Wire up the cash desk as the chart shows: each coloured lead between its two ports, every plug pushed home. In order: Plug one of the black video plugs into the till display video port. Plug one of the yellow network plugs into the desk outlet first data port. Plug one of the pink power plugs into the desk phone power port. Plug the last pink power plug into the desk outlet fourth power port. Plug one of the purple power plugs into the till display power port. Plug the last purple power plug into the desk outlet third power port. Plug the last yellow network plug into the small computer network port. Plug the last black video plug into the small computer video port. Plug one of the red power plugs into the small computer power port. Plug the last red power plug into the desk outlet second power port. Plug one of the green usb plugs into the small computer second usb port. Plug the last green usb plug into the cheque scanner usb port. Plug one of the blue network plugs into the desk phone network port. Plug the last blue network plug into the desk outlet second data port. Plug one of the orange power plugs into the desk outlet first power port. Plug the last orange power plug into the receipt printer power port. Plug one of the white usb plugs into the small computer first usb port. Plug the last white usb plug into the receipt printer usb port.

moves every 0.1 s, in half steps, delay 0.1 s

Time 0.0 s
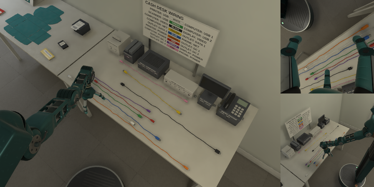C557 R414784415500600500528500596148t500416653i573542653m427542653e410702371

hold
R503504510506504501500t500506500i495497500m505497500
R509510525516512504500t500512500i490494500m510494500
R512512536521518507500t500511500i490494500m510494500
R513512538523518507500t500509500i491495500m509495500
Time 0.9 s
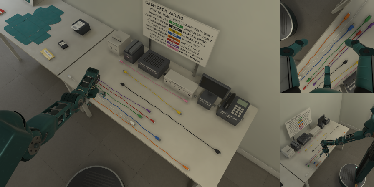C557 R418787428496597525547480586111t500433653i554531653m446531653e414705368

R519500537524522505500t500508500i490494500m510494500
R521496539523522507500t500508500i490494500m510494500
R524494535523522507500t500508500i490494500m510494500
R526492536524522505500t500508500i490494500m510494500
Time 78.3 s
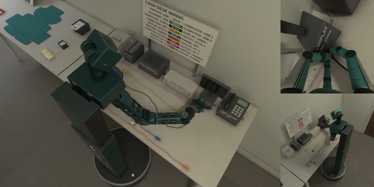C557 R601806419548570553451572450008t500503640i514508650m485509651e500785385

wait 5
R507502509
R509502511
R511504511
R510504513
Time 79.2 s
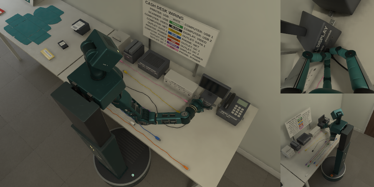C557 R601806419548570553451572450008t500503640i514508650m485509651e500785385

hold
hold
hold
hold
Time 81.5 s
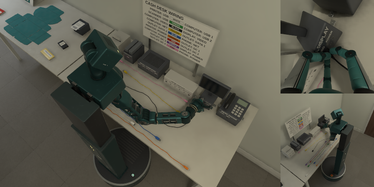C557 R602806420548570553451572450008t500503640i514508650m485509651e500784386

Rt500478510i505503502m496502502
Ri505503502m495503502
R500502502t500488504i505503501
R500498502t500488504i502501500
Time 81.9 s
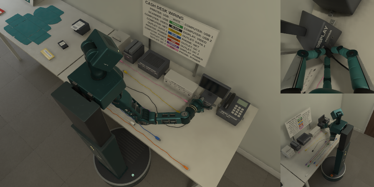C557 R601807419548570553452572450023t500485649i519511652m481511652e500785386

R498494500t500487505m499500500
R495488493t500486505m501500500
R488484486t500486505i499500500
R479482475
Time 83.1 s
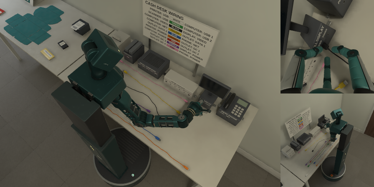C557 R596799410548569553452572450030t500477653i520512652m480511653e496786382

R477494487497496496500i499500500m501500500
R454490484491490491500
R434490514486486486500
R423494551484484484500
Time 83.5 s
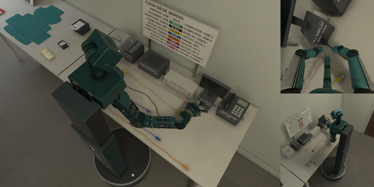C557 R590798408549569552457572445028t500477653i520511652m481511653e493787382

R422498575484484482500
R425498579484484482500
R429500580484484484500
R429500580482482484500
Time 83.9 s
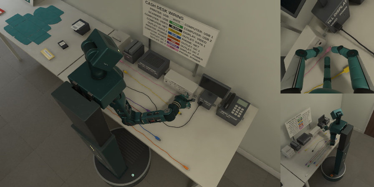C557 R575797421553569550471569434028t500477653i519511652m481511653e478792387

R427500579482482484500
R427498579484482484500
R427500579484484484500
R427500581484484486500
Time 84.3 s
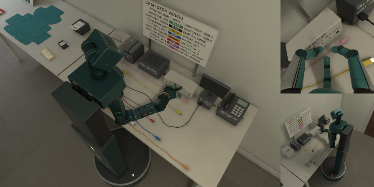C557 R558797440555569547490561422028t500477653i519511652m481511653e466793389

R429500580482482486500
R429498580482482486500
R427500579482482486500
R425500579482482486500
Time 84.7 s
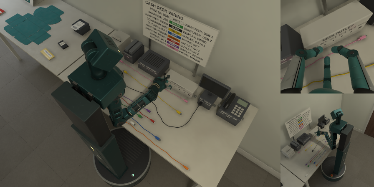C557 R543797456558569544506550413028t500477653i519511652m481511653e459793387

R422500575484484486500
R417498568484484486500
R410498559482482486500
R407498553480482485500
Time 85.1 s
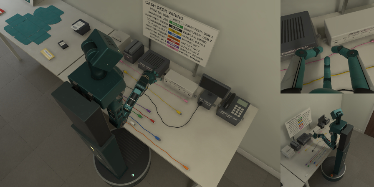C557 R528797470560568542519538410028t500477653i519511652m481511653e459793384

R403500546479482487500
R400500542481482488500
R400500538481484488500
R400500538479484487500
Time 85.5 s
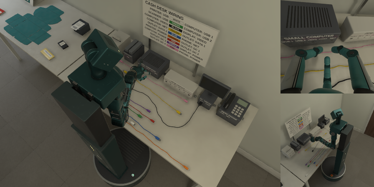C557 R505797481563567539536520409028t500477653i519511652m481511653e462793385

R400500538479484489500
R398500539479482489500
R398500537479482489500
R398500537479484489500
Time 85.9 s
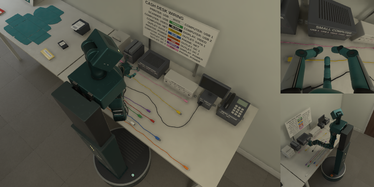C557 R487797487564567537546504411028t500477653i519511652m481511653e462793394

R400498538479484489500
R400498538479484489500
R398500539477482491500
R398500537477482491500
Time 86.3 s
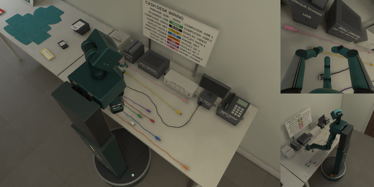C557 R463797496566567534557485419028t500477653i519511652m481511653e456791408

R400496538479484491500
R405492536479484491500
R428480527481486492500
R454470516487488494500
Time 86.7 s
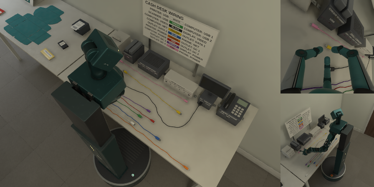C557 R442795504568567531564468430028t500477653i519511652m481511653e444784422

R479476507492494499500
hold
hold
hold
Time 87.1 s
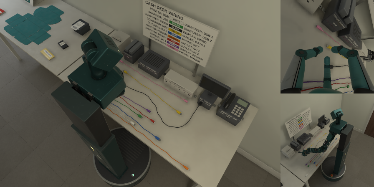C557 R438792505568567530565463434028t500477653i519511652m481511653e439780427

B499500499
B495500491
R500500500 B487500476
B478501459
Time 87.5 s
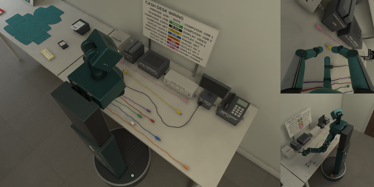C557 R439792505568567529565463434028t500477653i519511652m481511653e440780427

R501498496 B471501445
B465502435
R500498498 B462502430
B462502430
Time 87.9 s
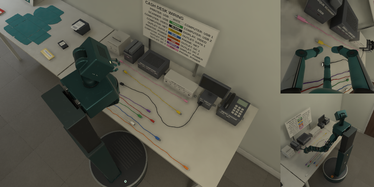C557 R453792495572567517552463423028t500477653i519511652m481511653e440780419

B466502436
B471502445
B478501460
B486501477
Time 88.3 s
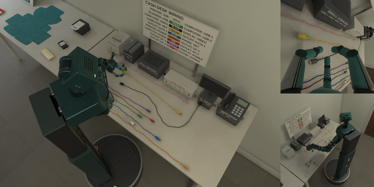C557 R465791482574567504538463415028t500477653i519511652m481511653e439780410

R499502504 B495500490
B499500491
B499500482
B498500469
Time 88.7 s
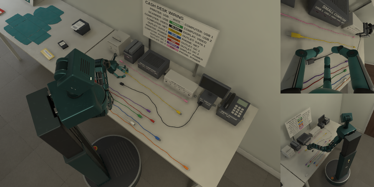C557 R468792480574567501534463414028t500477653i519511652m481511653e439780408

B497501457
R500498498 B496501447
R502500498 B495501439
B495501433
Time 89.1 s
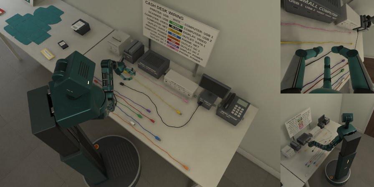C557 R483792472574567491523463410028t500477653i519511652m481511653e444780405

B494501427
B494501422
R500498498 B494501419
B494501419
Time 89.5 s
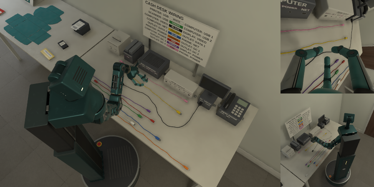C557 R506792456570567475502463407028t500477653i519511652m481511653e452780400

B493501421
B494501424
B495501429
B495501435
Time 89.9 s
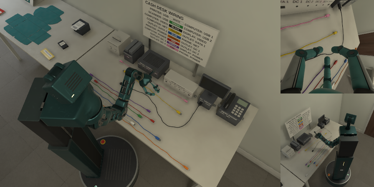C557 R525792434562567460481463409028t500477653i519511652m481511653e460780392

B495501442
R500500502 B496501451
B498501462
R500500502 B499501473
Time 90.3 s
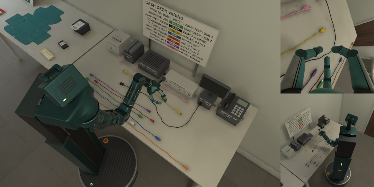C557 R534792418556567451468463413028t500477653i519511652m481511653e464780385

R500500502 B499501484
hold
R498500502
hold
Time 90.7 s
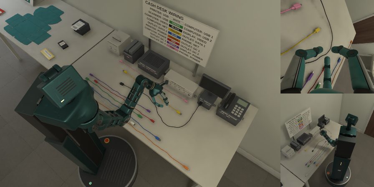C557 R537792412553567448463463415028t500477653i519511652m481511653e465780382

hold
hold
R523514509 B500500500
R544526520500502500500
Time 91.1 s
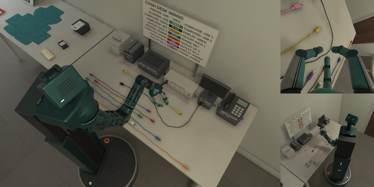C557 R537792413553567448463463415028t500477653i519511652m481511653e465780383

R552532523
R548530522
R532520514500500500500
R515508506
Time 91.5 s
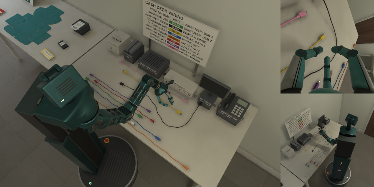C557 R546798417552567447462463415028t500477653i519511652m481511653e470777385

hold
R500500500
hold
hold
R522512489
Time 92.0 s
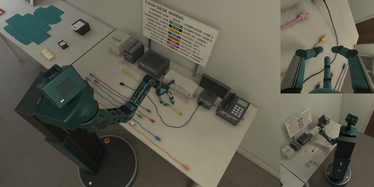C557 R548799418552567447462463415028t500477653i519511652m481511653e471776386

R545526476
R563538464
R565546462500498500500
R548552472
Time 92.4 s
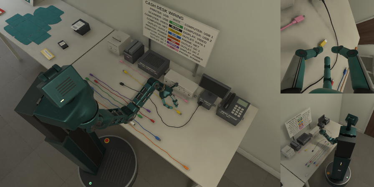C557 R556804413552567447462463415028t500477653i519511652m481511653e475775384

R524552483
R507536495
R500520498
R500510500
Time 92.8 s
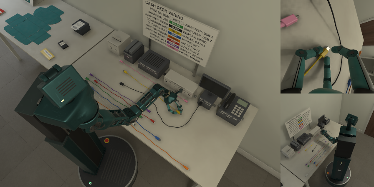C557 R563814409552567447463462415028t500477653i519511652m481511653e477775381

R500508500t500503500i498499500m503498500
Rt500508500i493496500m508496500
R498508498t500508500i492496500
R498508498t500508497i489493495m512493494
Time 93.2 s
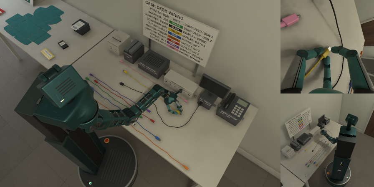C557 R563815410553567448463463415021t500482652i517510652m484509653e477775381

Rt500515491i481489487m521488486
R500508498t500521486i477487481m528484478
R500508500t500520488i484491487m526485480
Ri489494492
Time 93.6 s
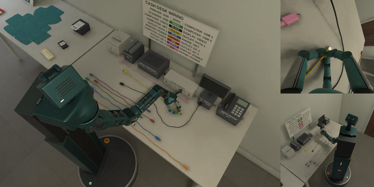C557 R563815409553567448463463415004t500486651i502501644m487508652e477776381

Ri491495494
Ri491495495
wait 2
R498500498
R498492498
R500476498t500520488i492495495m526484480
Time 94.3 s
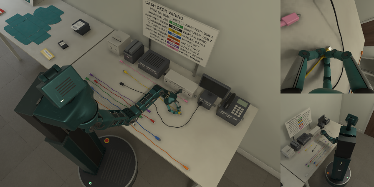C557 R563815410553567448463463415003t500486651i501500644m487507652e477776381

R500460500t500515492i499499500m520487487
R500444502500498500500t500513493i500500501m518488488
R498438504500492500500m518488487
R491446509500480500500t500514492m518487487
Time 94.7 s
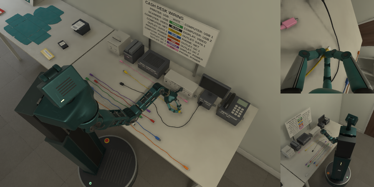C557 R563808409553567448464463415004t500486651i501501644m487508652e477775382

R484462516500470500500m518487487
R477476525500464500500t500515491i498498498m519486486
R474484531500464500500t500514492i499499499m518487487
R474490533498464500500m517487487
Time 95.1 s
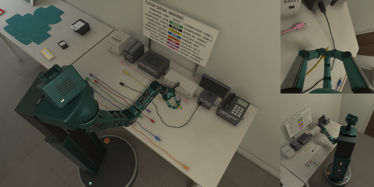C557 R561799412561567458478463410004t500485651i502501645m487508652e475777380

R473496535500464500500t500515492i497498499m519486487
R471498535500464500500t499514493i499499500m517487488
R471500535500464500500i499499500m517486488
R471500535500462500500i499499499m517486487
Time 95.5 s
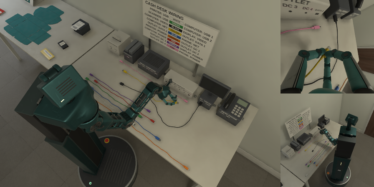C557 R555798420570567475502463407004t500485651i502501645m487508652e471781377

R472500533500462500500i499499499m517486487
R474500533500464500500t499515491i497498498m518485486
R473500535500464500500t499518490i495496497m521484484
R473500535500462502500t499514492i499499500m517486488
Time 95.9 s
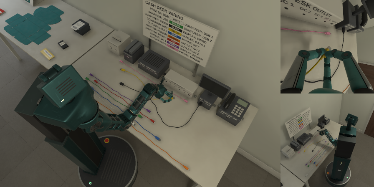C557 R549797429575566497530463412004t500485651i502501644m487507652e468783375

R474500533500462500500t499515492i498498499m518485487
R474500533500464500500t499517490i495496497m521483484
R473500535500464500500t499514493i499498500m517485488
R475500535500462502500m516485488
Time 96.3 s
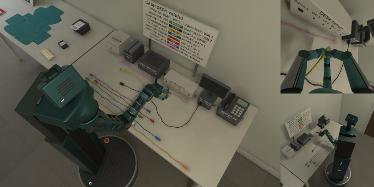C557 R543797437573566517553462424004t500485651i502501645m487507652e467783374

R477502535500462502500t499514492i499498499m516485487
R479504536500464500500t499516491i498498498m518484486
R481506536500464500500t499514492i499498499m516485487
R485508538500462502500t499514492i499498499m516485487
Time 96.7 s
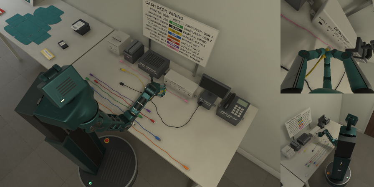C557 R537798445565567536571462441004t500485651i502501645m487508652e468783374

R489512539500462502500t499514492i499498500m516485488
R501518536500464500500t499514492i500499500m516485488
R510524534500466500500t499515492i500499500m516485488
R520528533500476500500t499515492i500499500m516484488
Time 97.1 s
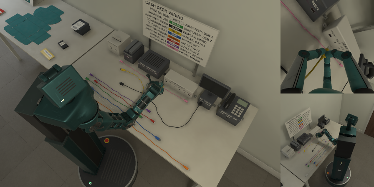C557 R535801453553567552585462462004t500485651i502501645m487508651e473780377

R524530531t499515492i500499500m516484487
R518522520t499516491i498498499m518484486
R507510509t499518490i496496497m520482484
R502502502502500500500t499517491i497497499m519483486
